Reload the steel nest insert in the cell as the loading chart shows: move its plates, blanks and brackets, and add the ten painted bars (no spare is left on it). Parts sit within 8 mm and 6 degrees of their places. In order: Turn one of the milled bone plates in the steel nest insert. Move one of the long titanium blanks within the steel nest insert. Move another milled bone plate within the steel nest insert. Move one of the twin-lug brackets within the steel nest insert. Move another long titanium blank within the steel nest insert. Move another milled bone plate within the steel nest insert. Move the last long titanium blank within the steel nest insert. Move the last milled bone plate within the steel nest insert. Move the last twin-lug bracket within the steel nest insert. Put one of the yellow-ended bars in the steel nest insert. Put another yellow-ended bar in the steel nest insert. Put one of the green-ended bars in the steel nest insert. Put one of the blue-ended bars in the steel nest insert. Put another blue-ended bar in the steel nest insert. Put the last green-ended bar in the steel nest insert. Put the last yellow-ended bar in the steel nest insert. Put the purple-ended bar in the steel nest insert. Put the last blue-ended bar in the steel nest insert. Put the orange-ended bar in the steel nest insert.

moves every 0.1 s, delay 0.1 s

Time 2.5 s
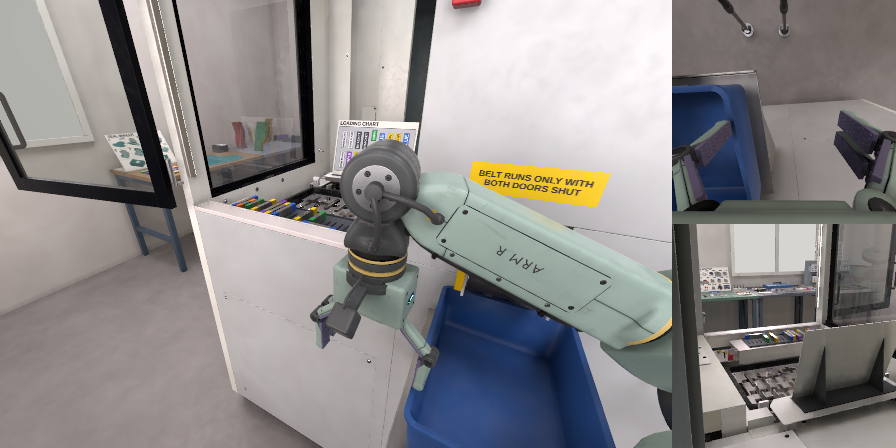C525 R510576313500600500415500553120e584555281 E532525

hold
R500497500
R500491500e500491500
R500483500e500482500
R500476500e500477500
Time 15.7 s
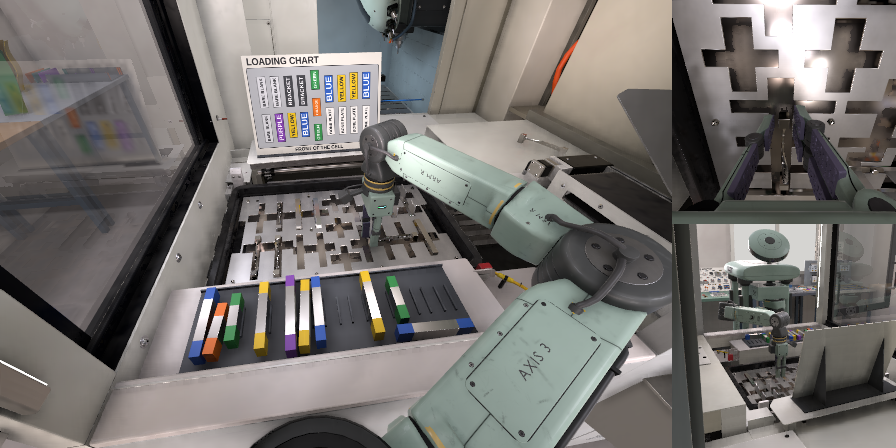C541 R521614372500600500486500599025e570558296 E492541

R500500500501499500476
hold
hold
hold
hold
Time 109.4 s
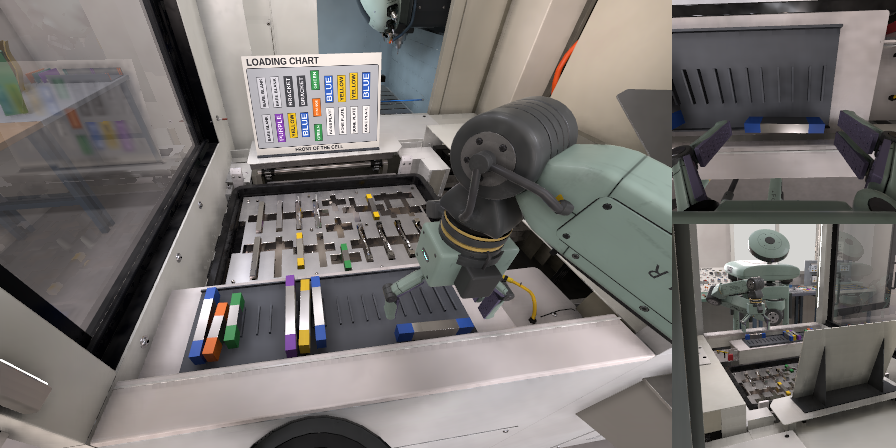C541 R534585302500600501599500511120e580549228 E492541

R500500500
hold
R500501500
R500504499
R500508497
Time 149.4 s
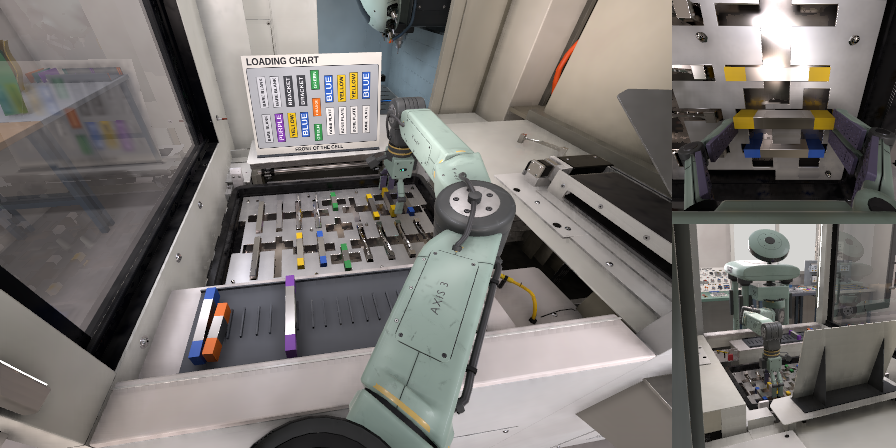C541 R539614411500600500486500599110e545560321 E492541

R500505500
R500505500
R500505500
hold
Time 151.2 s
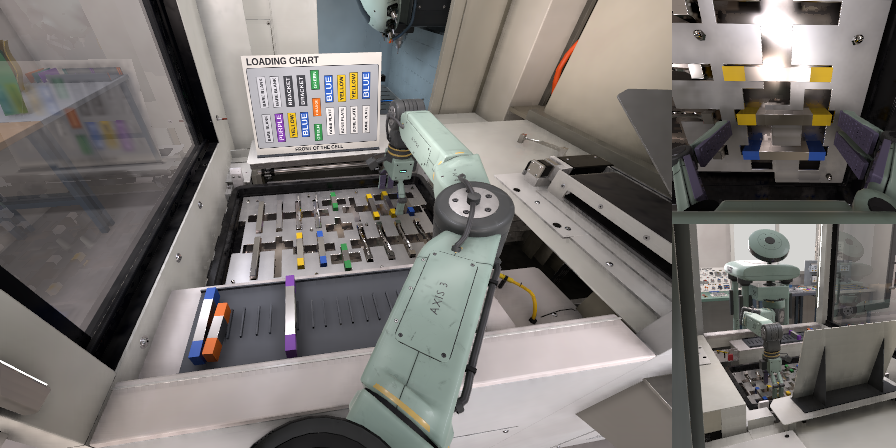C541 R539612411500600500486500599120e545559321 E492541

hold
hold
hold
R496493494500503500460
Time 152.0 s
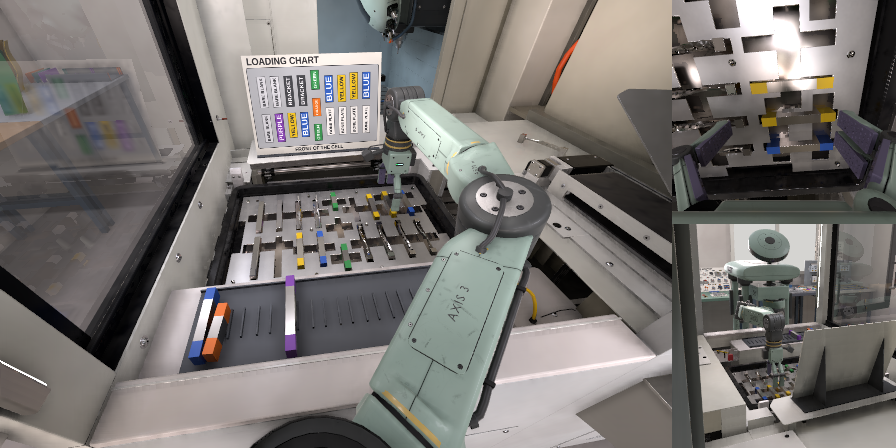C541 R534604401501600501501499600115e553552312 E492541

R475479455499519501460
R474480453499520501460
R474481453499520501460e516487474
R473481452498521501460e516496477
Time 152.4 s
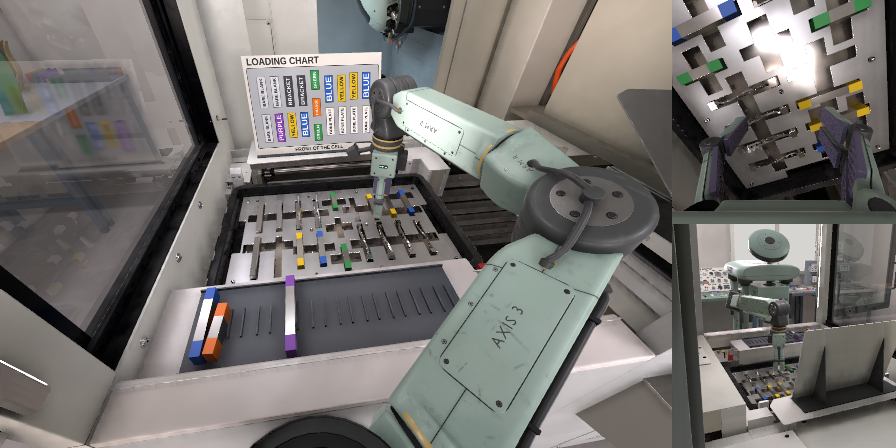C541 R523596382501600501529498596080e561543300 E492541

R474482452498521501460e515498479
R474482452499521501460e511493479
R474483453499521501462e510497482
R473483452499521501500e507494483
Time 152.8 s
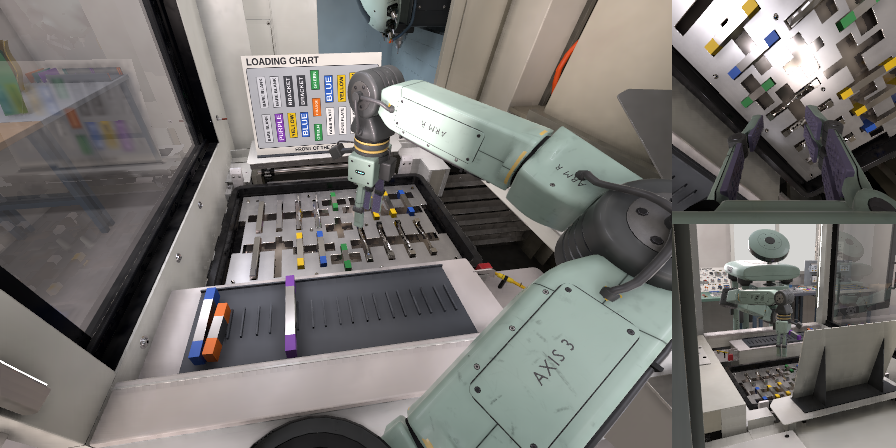C541 R512588362500600501557499582044e567541290 E492541

R473485452498521501500e506496486
R473485452498520501500e505497489
R473486453499520501500e503493488
R473487453499521500500e502495492
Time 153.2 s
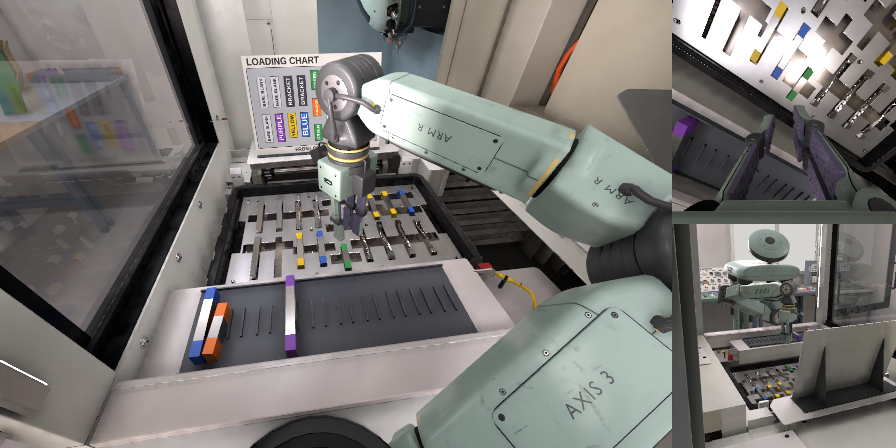C541 R499581339500600501581499559024e569538284 E492541

R472488450499522500500e500495493
R473490452499521501500e500497497
R473492452498521501500e499499502
R473496453498521501500e497498504
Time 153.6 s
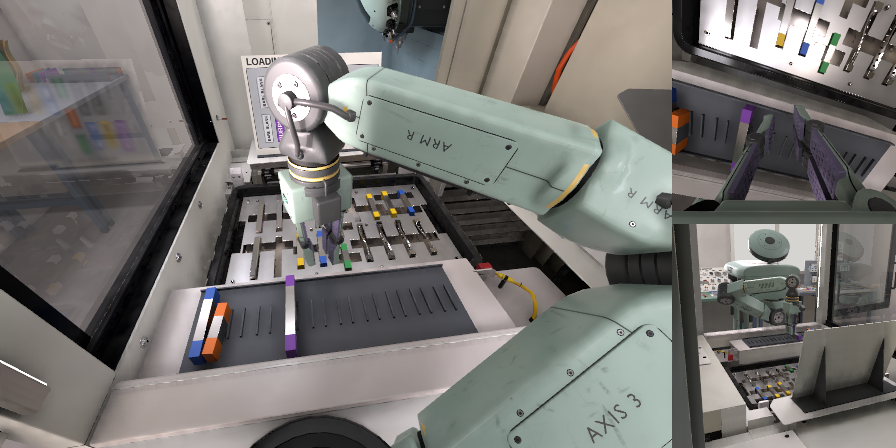C541 R489578320500600501594499535024e569537282 E492541

R476501458499519501500e496498505
R482507469499514501500e497503509
R489511481499508501500e499505508
R495509492
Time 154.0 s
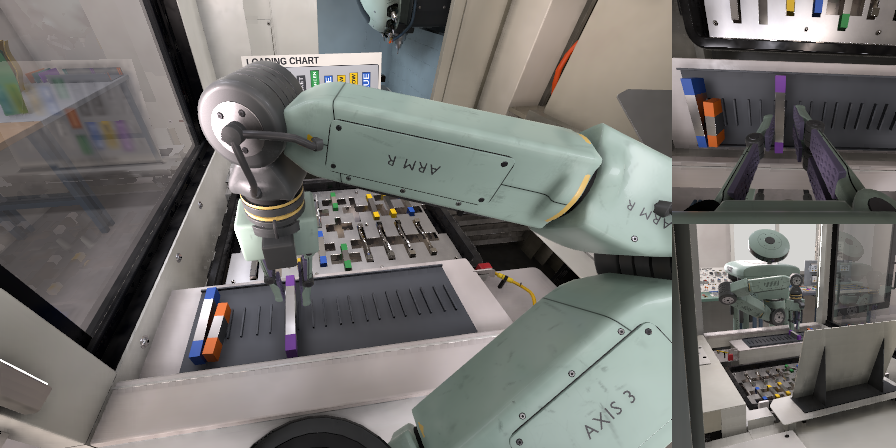C541 R482580307500600501599500515024e568536284 E492541

hold
R500500500499500500500
hold
R500501500
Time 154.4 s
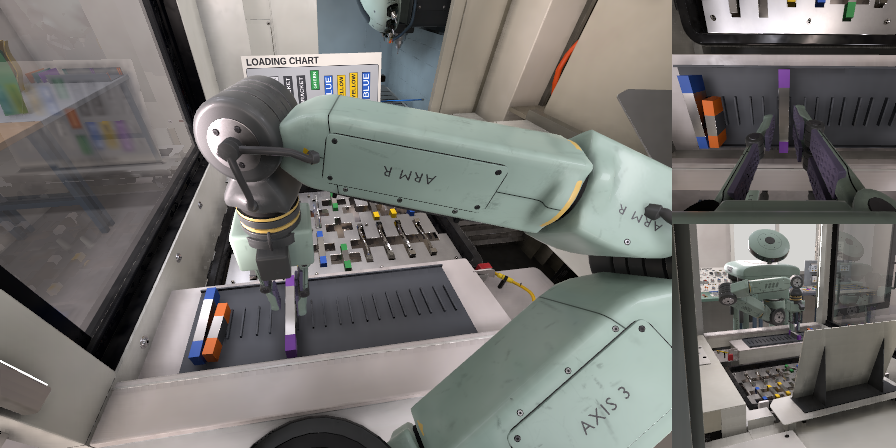C541 R481581306500600500599500514024e568537285 E492541

R500506500
R500512500
R500513500
R500510500
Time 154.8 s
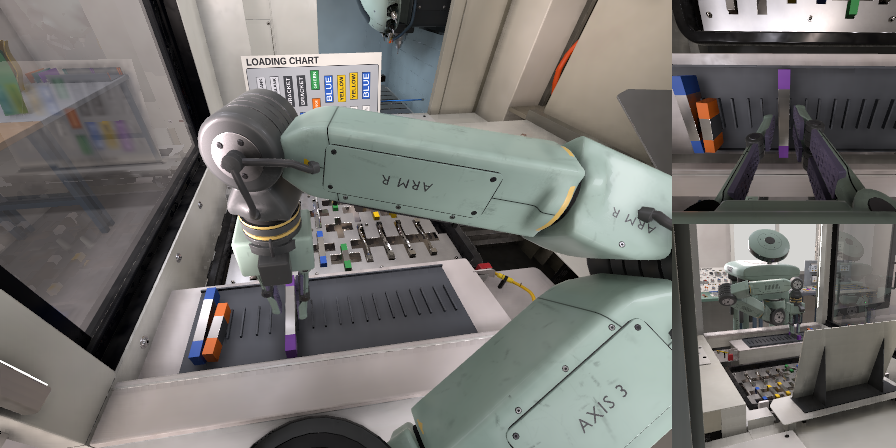C541 R481586306500600500599500514024e568538285 E492541

R500506500
hold
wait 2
R500500500500500500476
hold
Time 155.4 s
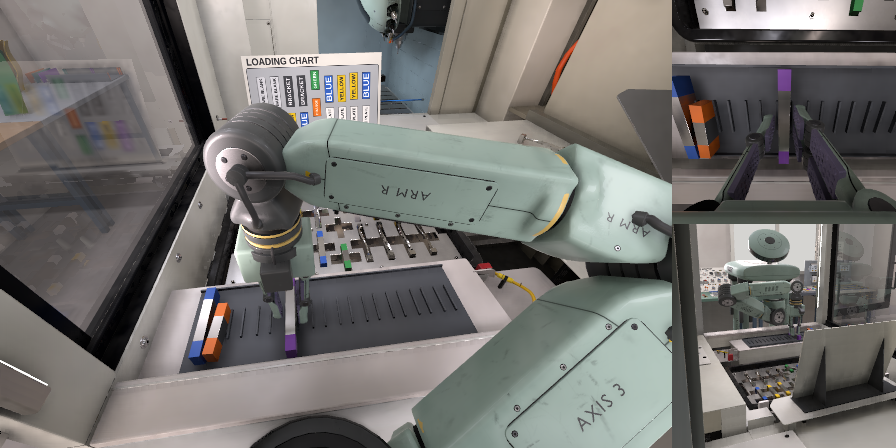C541 R481587306500600500599500514024e568538285 E492541

hold
hold
hold
hold
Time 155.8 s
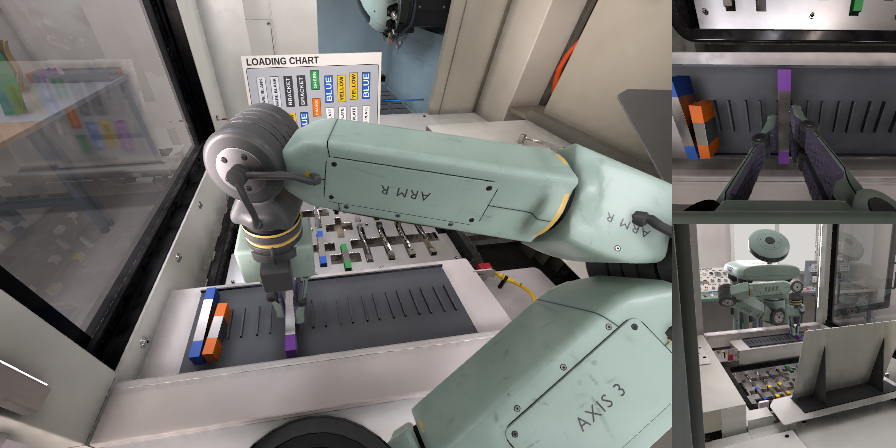C541 R481587306500600500599500514014e568538285 E492541

R500495500
R499487501
R497479508
R494474519
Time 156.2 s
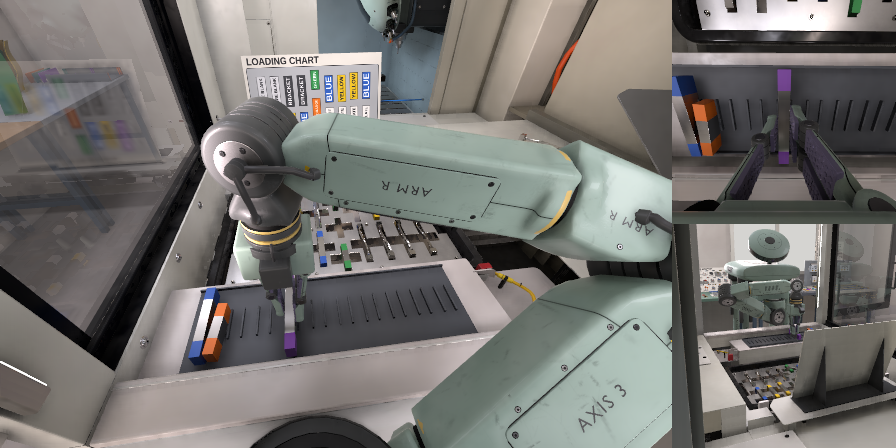C541 R481583307500600500599500514014e567537285 E492541

R490476532e484492519
R487483542e480504534
R484493547e479508537
R484502549e478505532
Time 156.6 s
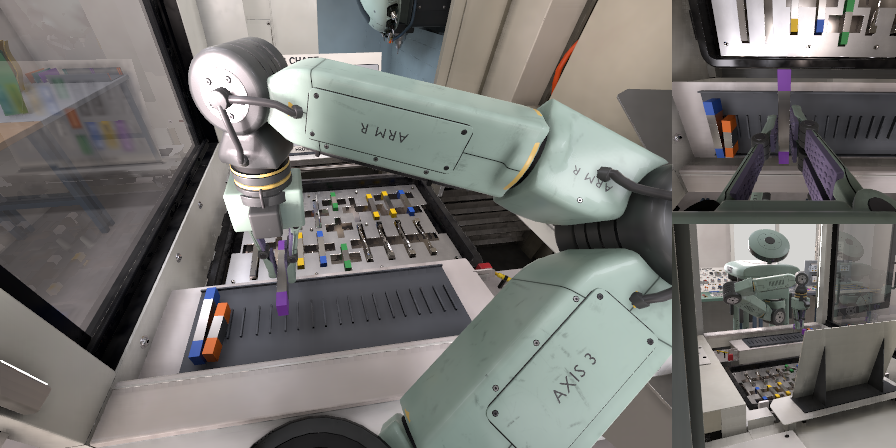C541 R476575324500600499599500514014e559536297 E492541

R484508548
R485514546
R486520544
R487526541
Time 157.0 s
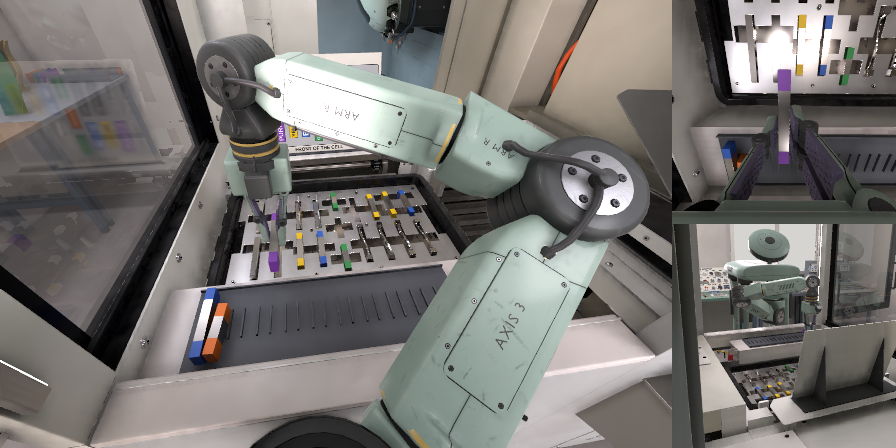C541 R470579341500600499599500514014e550539308 E492541

R488532537
R490538531
R492542524
R495543516
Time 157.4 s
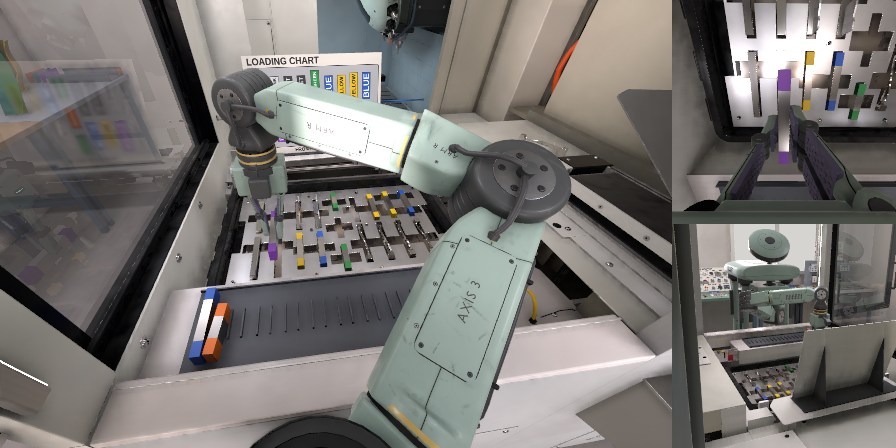C541 R465596357501600499599500514014e545546316 E492541

R497536509
R498528504
R499517501
R500507499
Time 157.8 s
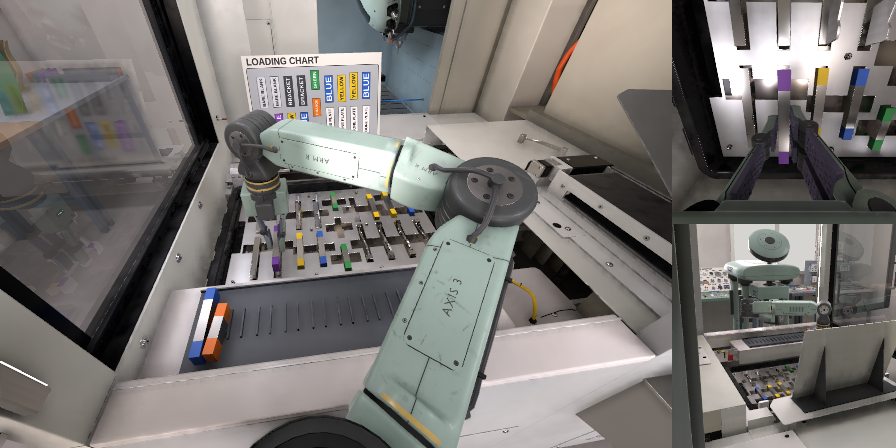C541 R464608360500600500599500514014e544551319 E492541

hold
hold
hold
R500500501
R499502502
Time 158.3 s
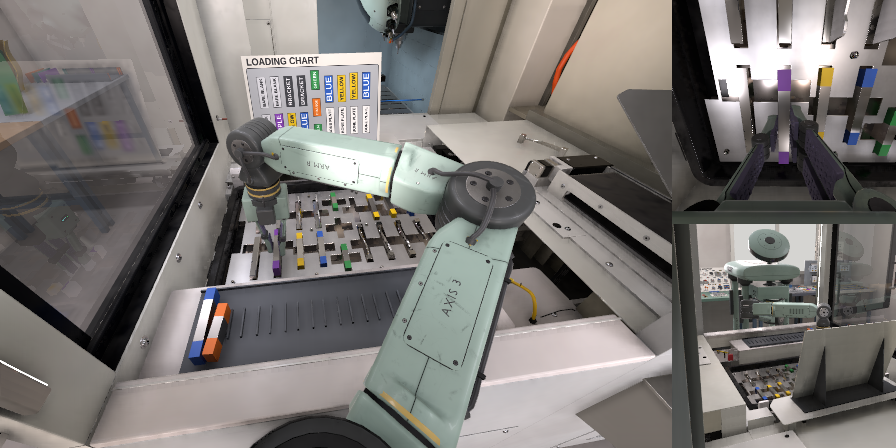C541 R464609359500600500599500514014e545551319 E492541

R499503501
R499504500
R500505500
R500506500
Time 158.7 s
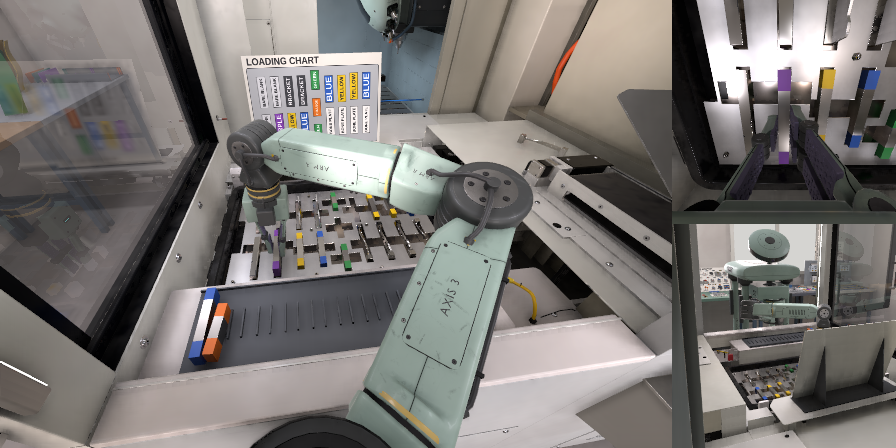C541 R464610360500600500599500514014e544552319 E492541

R500506500
R500505500
R500505500
R500504500
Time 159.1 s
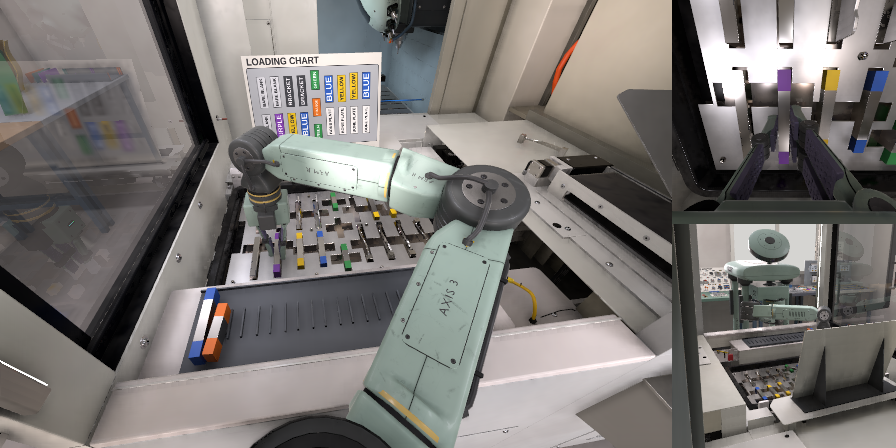C541 R464613360500600500599500514014e545553319 E492541

R500502500
hold
hold
R500501500500500500514
R500501500500500500510
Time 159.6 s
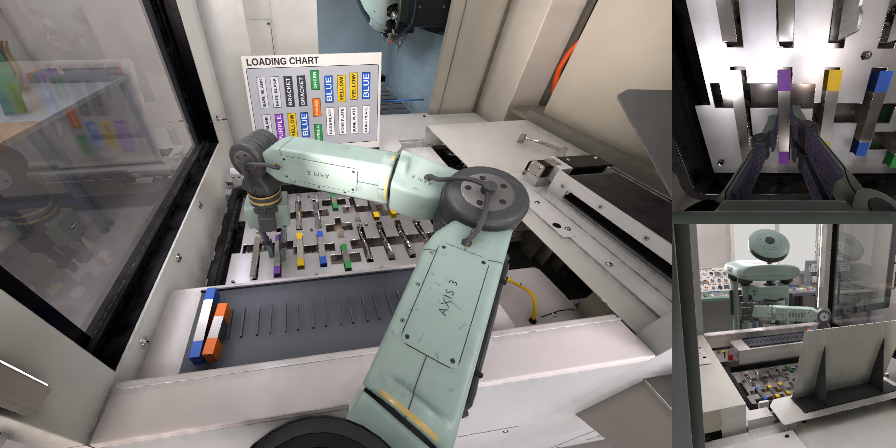C541 R464614360500600500599500514014e545554320 E492541

hold
hold
hold
hold
R500498500
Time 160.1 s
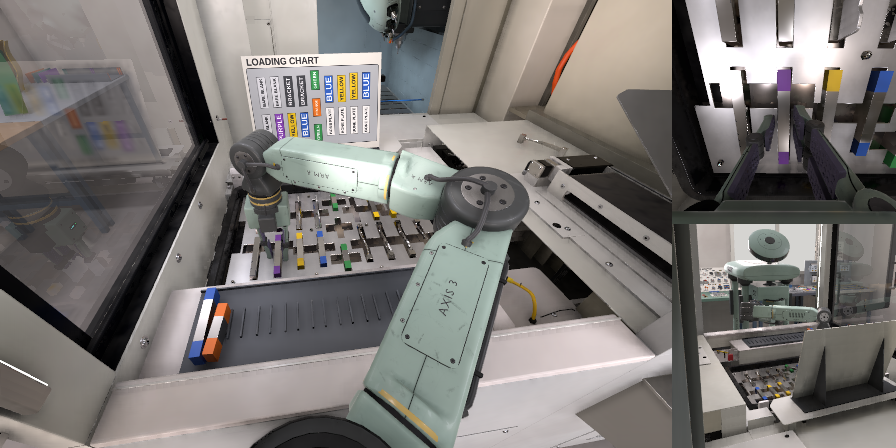C541 R464614360500600500599500514024e545554320 E492541

R500490500
R499479497e500494498
R496469488
R492464478
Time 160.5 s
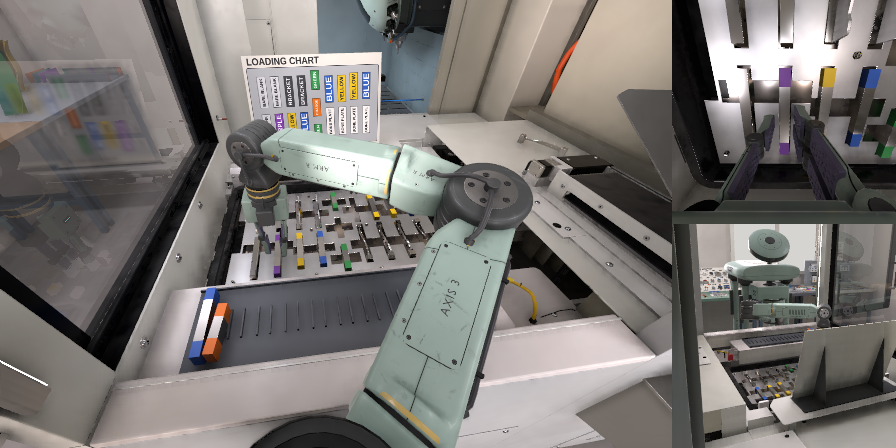C541 R463606358500600500599500514024e544551319 E492541

R489462467500500500500
R487465461
R486468457
R485471456e494491499
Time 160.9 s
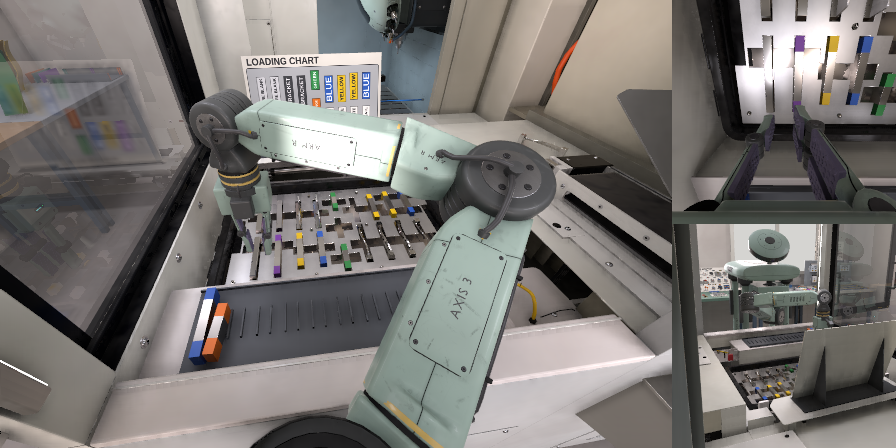C541 R458591342500600501599500514024e543541315 E492541

R484472454e492498504
R484476455e490492502
R484480454e488484499
R485486458e487493504
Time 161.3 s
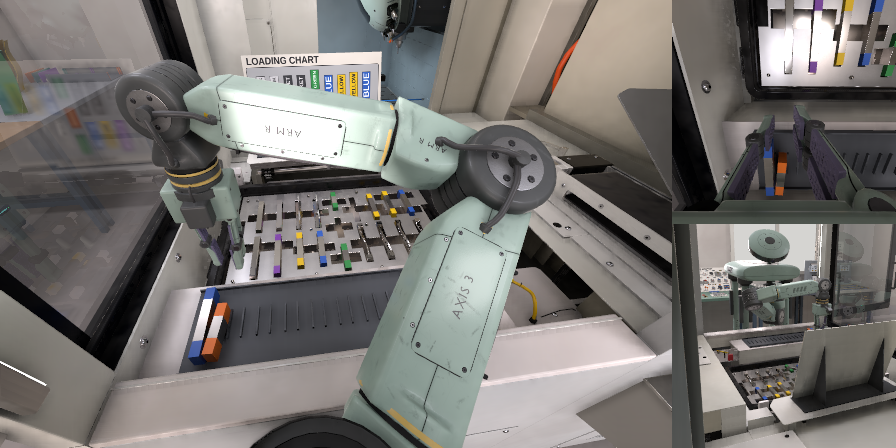C541 R451580323500600501599500514024e540537315 E492541

R490498470e489508511
R495507484e494512510
R497507494
hold
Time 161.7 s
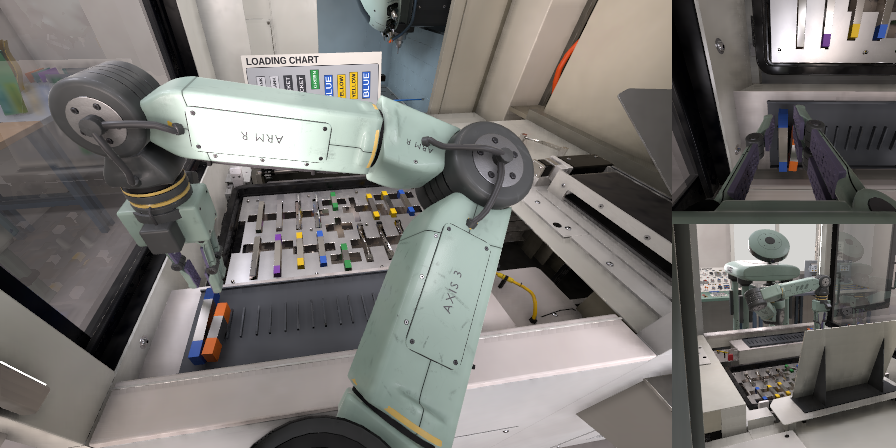C541 R448581314500600501599500514024e537539318 E492541

hold
hold
R501508499
R501514498
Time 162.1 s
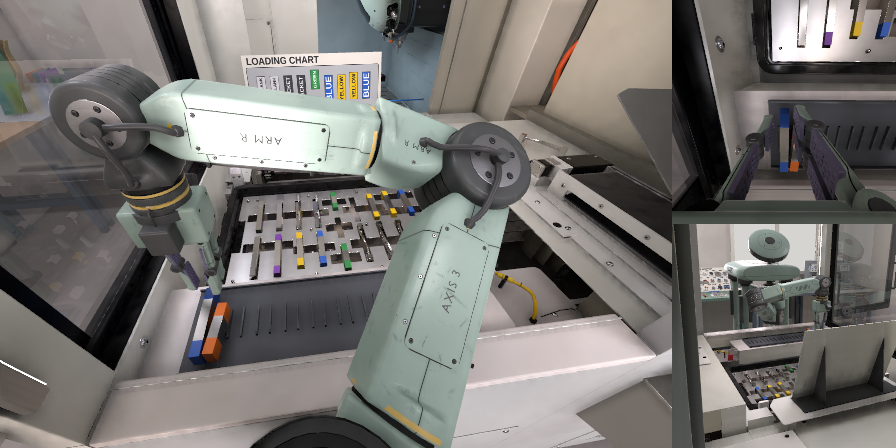C541 R448583314500600500599500514024e537540318 E492541

R500514499
R500510499
R500506500
hold
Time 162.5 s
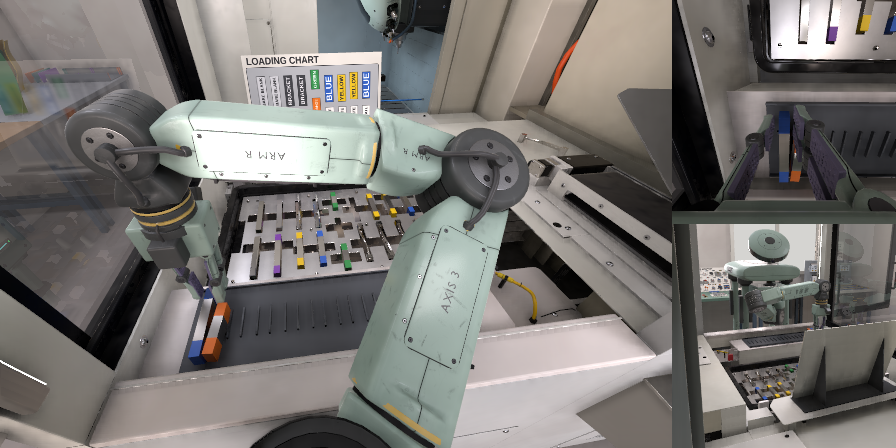C541 R448586314500600500599500514024e537541319 E492541

hold
hold
R500500500500500500476
hold
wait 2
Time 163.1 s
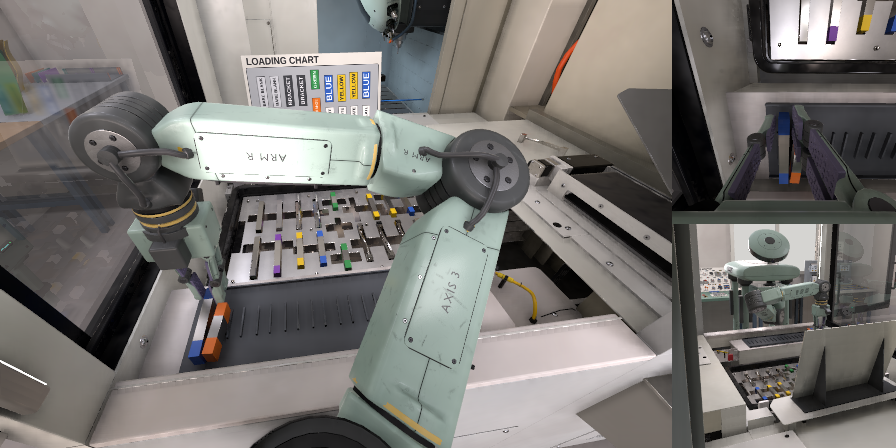C541 R448587314500600500599500514015e537541319 E492541

hold
hold
R500495500
R500486500
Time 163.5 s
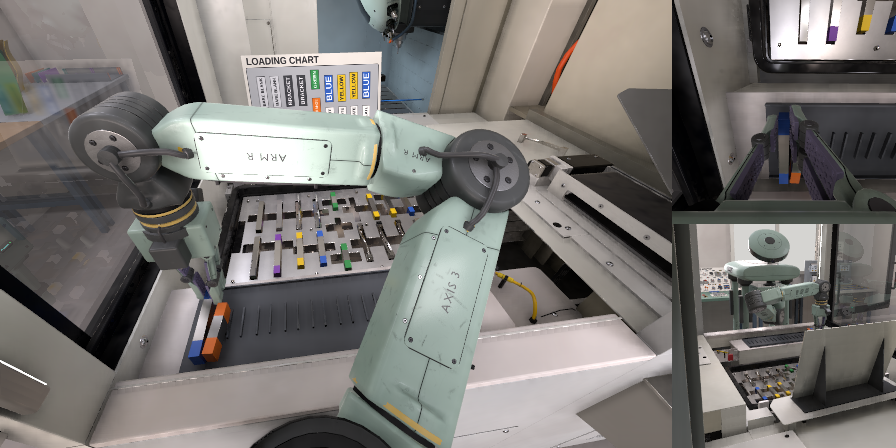C541 R448586314500600500599500514014e537541319 E492541

R502475503
R505465508
R511469519
R520482533
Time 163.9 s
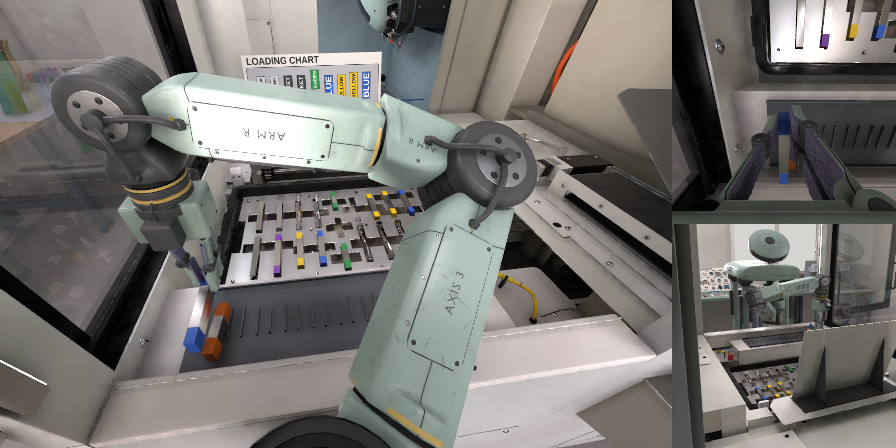C541 R450575317500600500599500514014e538537316 E492541

R526495543e515515499
R528501546e515518500
R527505545e514513498
R528507546e514501491
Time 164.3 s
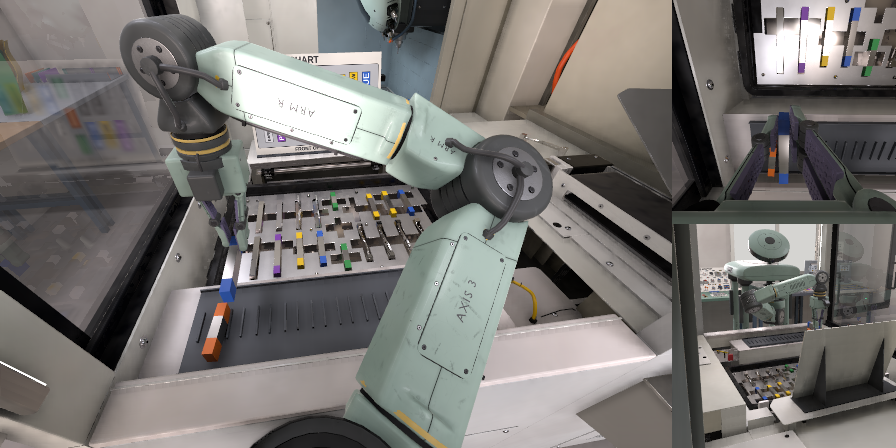C541 R460573334499600500599501514014e544544316 E492541

R528509547e512499491
R527509546
R527510545
R527512546
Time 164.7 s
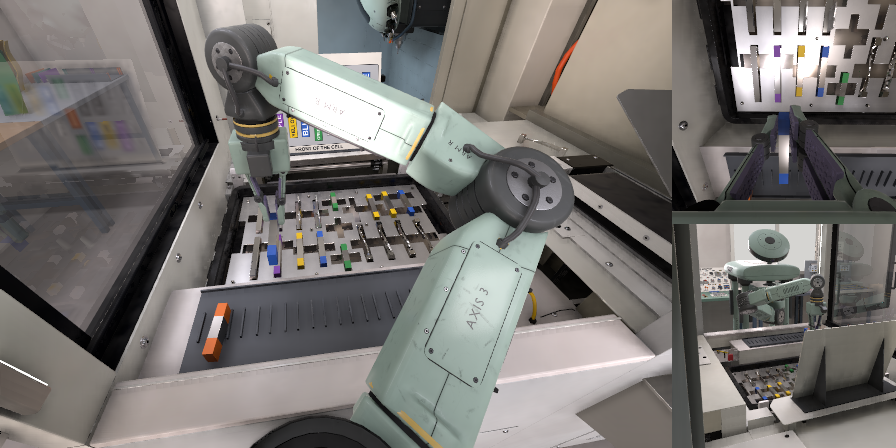C541 R472577354500600500599500514014e548546314 E492541

R527513545e501499499
R526513545e498496499
R527512546
R527513546
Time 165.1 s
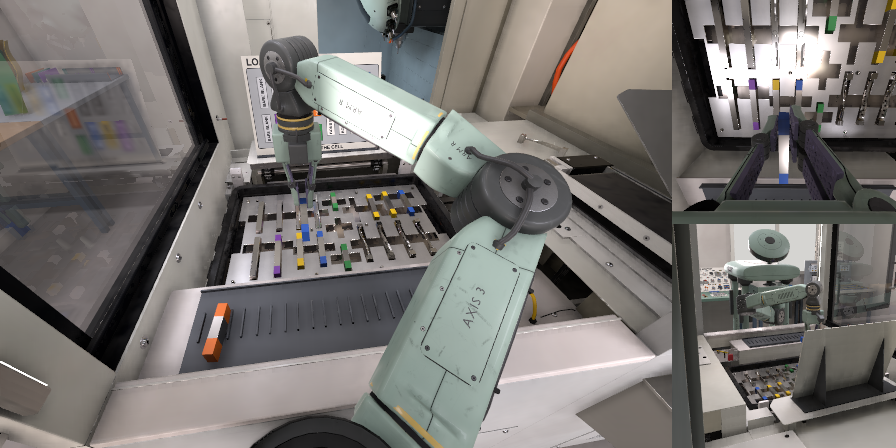C541 R484582373500600499599500514014e547547315 E492541

R526515545
R526516545
R526516546
R527516546
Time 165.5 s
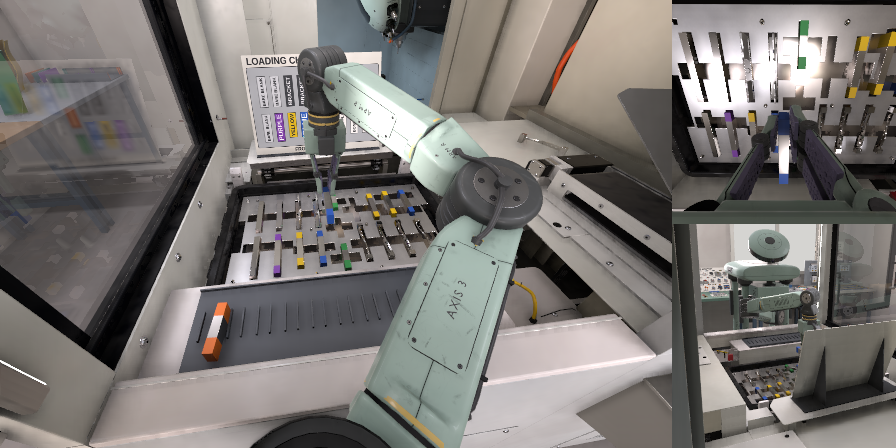C541 R495588392499600499599501514014e542551320 E492541

R526518545
R525519544
R522522539
R517528531
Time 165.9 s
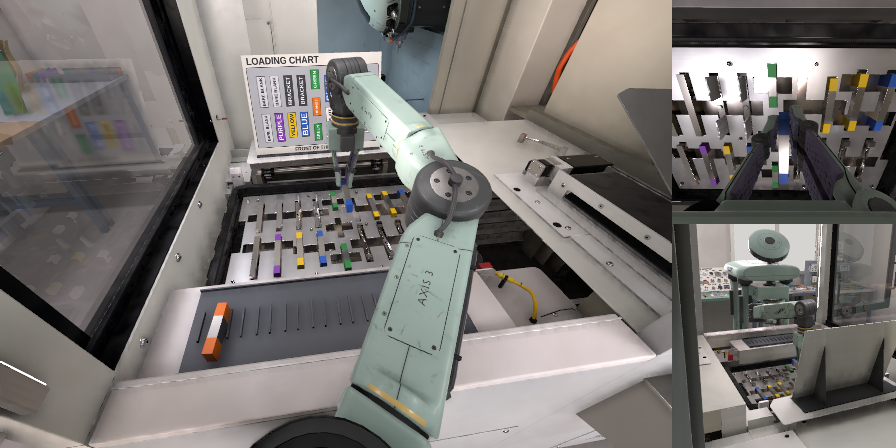C541 R506596411499600499599501514014e531556328 E492541

R511529519
R504525509
R500517503
R499507500
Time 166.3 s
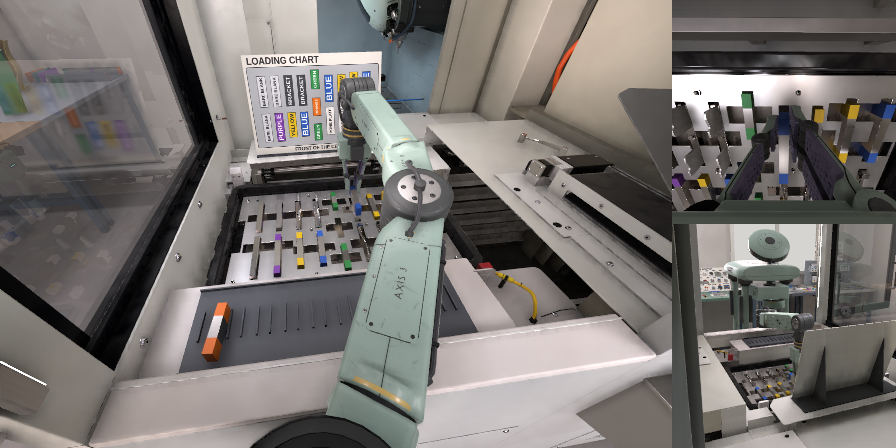C541 R510607417500600500599500514014e528561330 E492541

hold
hold
hold
R499501500
R500502500
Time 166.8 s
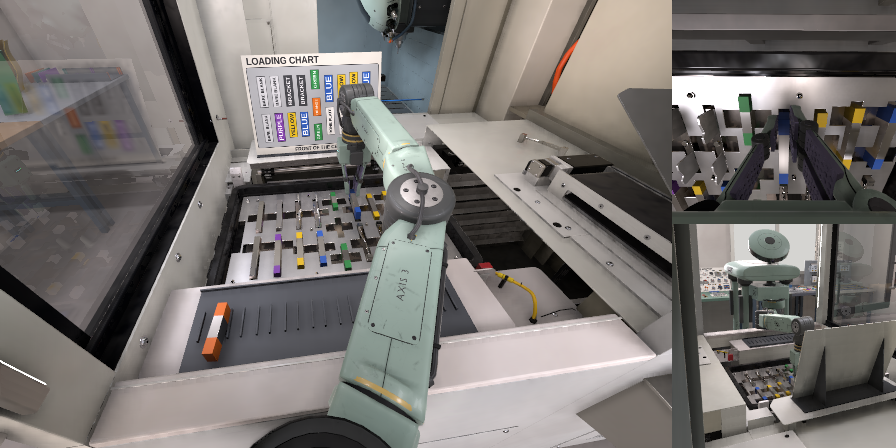C541 R510608417500600500599500514014e529562330 E492541

R500503500
R500504500
R500505500
R500505500
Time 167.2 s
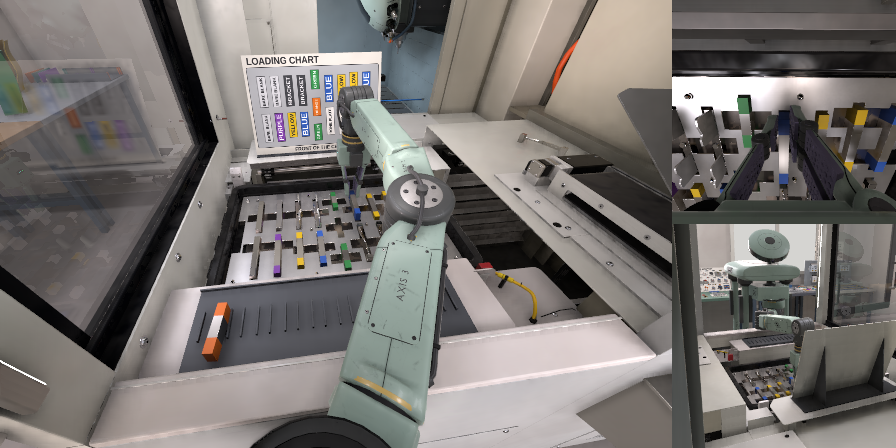C541 R510610417500600500599500514014e529563330 E492541

R500505499
R500506499
R501506500
R500505500
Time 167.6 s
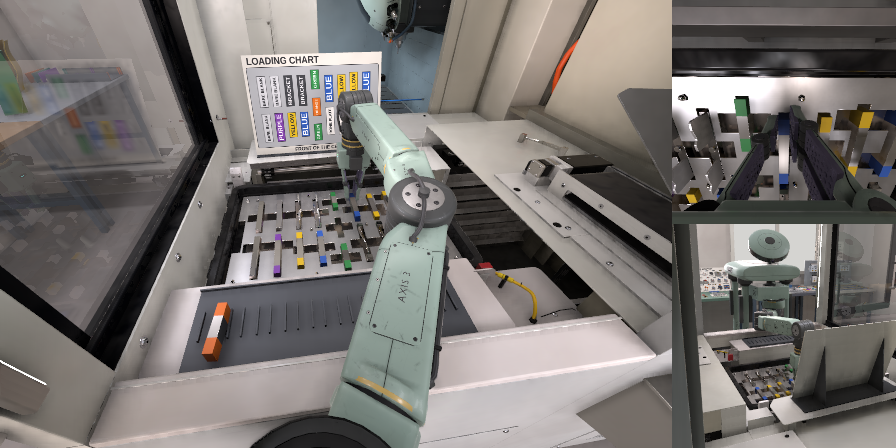C541 R510613417500600500599500514014e530564330 E492541

R500503500
hold
hold
R500501500500500500514
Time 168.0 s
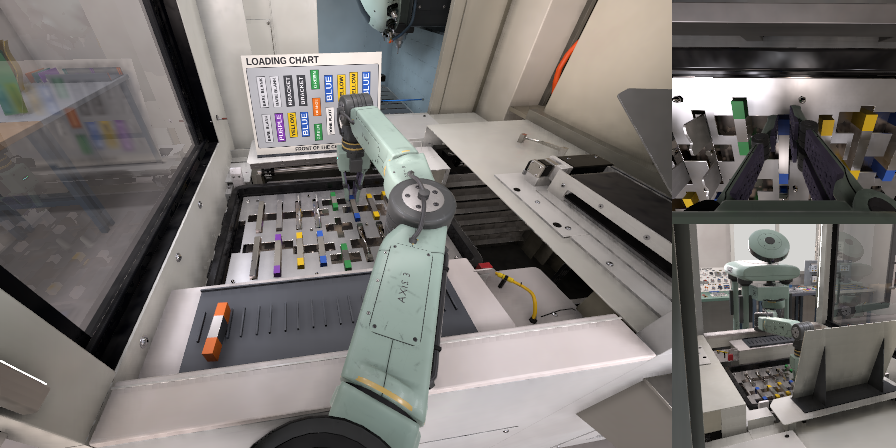C541 R510614417500600500599500514014e530564330 E492541

R500501500500500500510
hold
hold
R500496499
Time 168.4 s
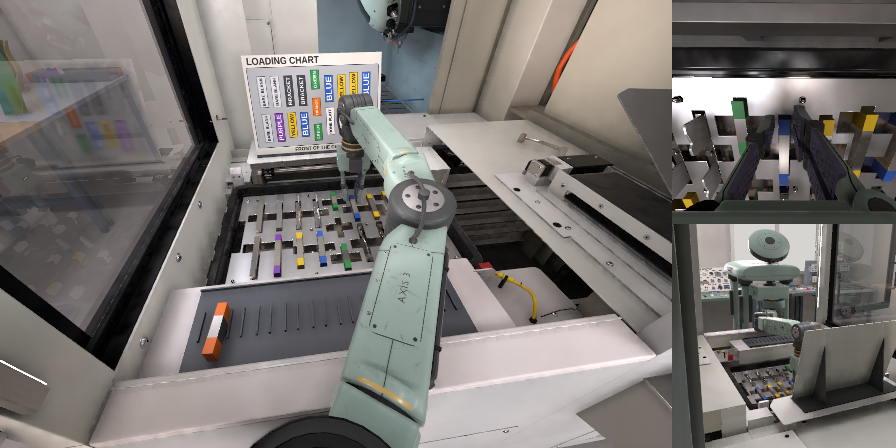C541 R510614417500600500599500514024e530564330 E492541

R500487499
R496478492
R488476476
R482477461
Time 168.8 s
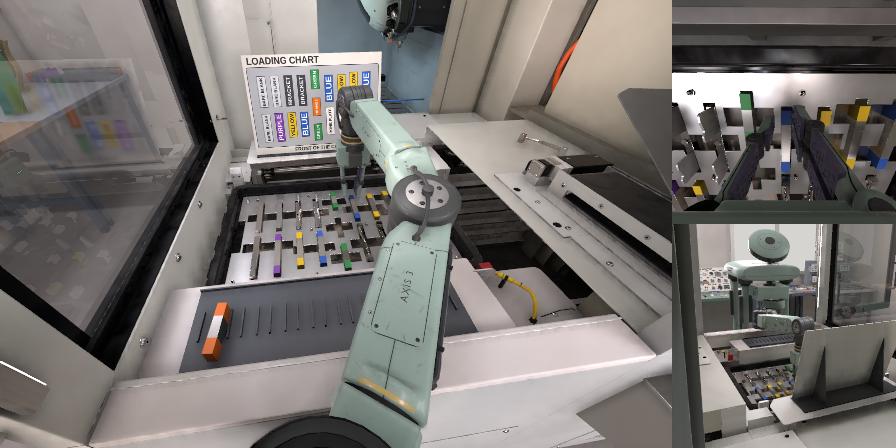C541 R507605411500600501599500514024e534560327 E492541

R479479453499501500500
R477481450
R477484450
R477484449499501501500
